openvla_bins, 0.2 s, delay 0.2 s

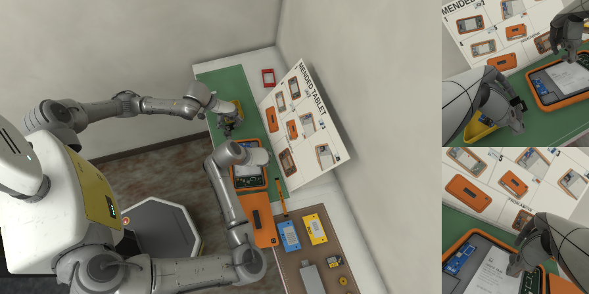R 147 51 1100, 8 29 95, 99 -13 -5, 9, tips 17 33 122, 18 69 124, 7 47 80, -11 44 71. L 38 -83 1164, 11 62 78, -98 19 -1, 18, tips 16 -27 122, 18 -72 124, 7 -49 67, -11 -47 60. Base. Camera 1075, -6 -42 -91

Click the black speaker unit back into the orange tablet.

146 159 117 127 125 126 21 128 128 128 128 128 128 128 128 128 128 128 128 134 148 128 134 130 134 6 128 128 128 128 128 128 128 128 128 128 128 128 128 128 128
